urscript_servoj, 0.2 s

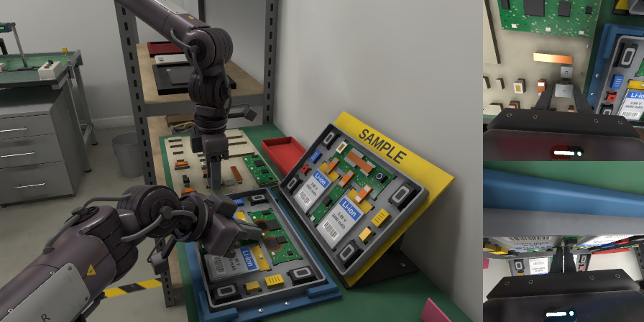R joints 16 17 -70 93 33 -44 28, 499 58 16, 78 26 -57, -30 95 2, 3. L joints 84 47 -114 91 -62 -4 -46, 472 261 12, 0 0 -100, 0 -100 0, 41. Torso joints 770. Base. Camera 358 -368 399, 24 85 -47, 96 -28 0
servoj([0.2802, 0.2961, -1.2180, 1.6237, 0.5763, -0.7598, 0.4839]) # right
rq_move(249) # right
servoj([1.4693, 0.8161, -1.9846, 1.5838, -1.0862, -0.0748, -0.8042]) # left
rq_move(160) # left
set_torso([0.770])
set_base([0.000, 0.000, 0.0000])

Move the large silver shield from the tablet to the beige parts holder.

servoj([0.2718, 0.2899, -1.2104, 1.5881, 0.5345, -0.7808, 0.4980]) # right
rq_move(241) # right
servoj([1.4708, 0.8138, -1.9838, 1.5796, -1.0888, -0.0707, -0.8058]) # left
rq_move(144) # left
set_torso([0.769])
set_base([0.000, 0.000, -0.0002])
